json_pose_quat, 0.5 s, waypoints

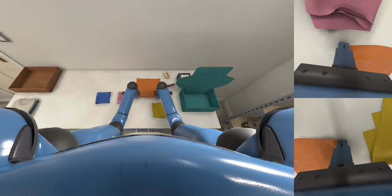R 528 -107 18, 14 1 -99, -99 1 -14, 2. L 528 106 19, 15 0 -99, 99 0 15, 2. Base. Head 0 63. Camera 94 0 842, 46 0 -89, 0 -100 0
{"right": {"position": [0.528, -0.107, 0.018], "rotation": [0.053, -0.703, 0.707, -0.049], "gripper": 0.002}, "left": {"position": [0.528, 0.106, 0.019], "rotation": [0.052, 0.704, 0.706, 0.052], "gripper": 0.002}, "base": [0.000, 0.000, 0.000], "head": [0.000, 1.098]}

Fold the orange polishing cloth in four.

{"right": {"position": [0.525, -0.109, 0.018], "rotation": [0.050, -0.703, 0.708, -0.047], "gripper": 0.016}, "left": {"position": [0.525, 0.107, 0.018], "rotation": [0.048, 0.706, 0.705, 0.051], "gripper": 0.016}}
